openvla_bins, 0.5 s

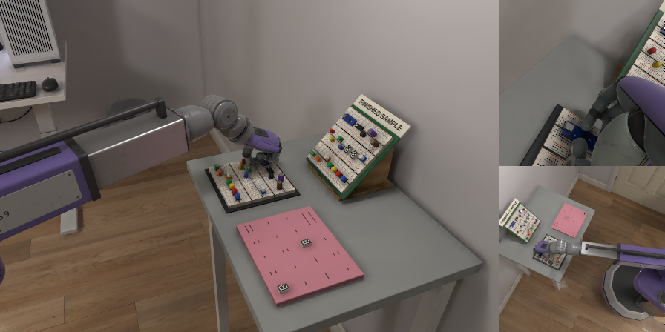R 36 -9 1024, 2 72 69, 93 -26 24, 0, tips 18 34 104, 19 60 105, 7 33 78, -8 30 70, -17 31 62. Camera 1379, -1 -83 -56

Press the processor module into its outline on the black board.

128 131 130 128 129 129 0 127 130 127 128 124 125 128 127 125 128 127 126 128 128 125
